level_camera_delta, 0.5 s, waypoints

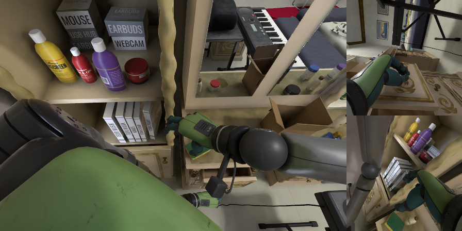R 21 423 185, -26 96 14, -71 -29 64, 78, tips 15 0 124, 24 93 125, 6 93 125, -10 40 66, -22 40 59. L 210 889 109, 50 66 56, -87 32 38, 0, tips 15 -42 124, 24 -51 125, 6 -51 125, -10 -41 60, -21 -40 55. Camera 1438, 0 84 54, 100 0 0

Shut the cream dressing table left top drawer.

R553607529484526510501t500500500i500500500m500499500r500500499l500500500 L499501540500487500500t500497499i499502499m500502499r500500499l501500500
